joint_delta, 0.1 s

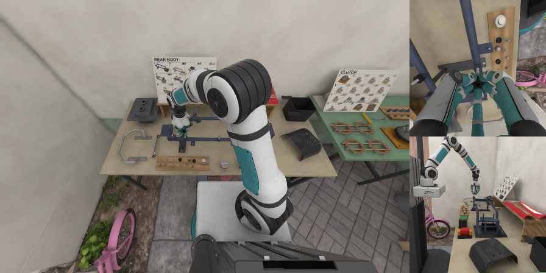R joints -36 30 103 0 47 -79, 490 316 229, 0 0 -100, -43 90 0, 17, tips 0 -17 147, 17 -6 147, 10 13 146, -10 13 146, -16 -5 147. Torso joints 713. Base. Head 0 57. Camera 12 189 906, 54 0 -84, 0 -100 0

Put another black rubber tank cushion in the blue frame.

R500504501498494502485t500510495i486504492m491490493r509489492l514502493 B500500500
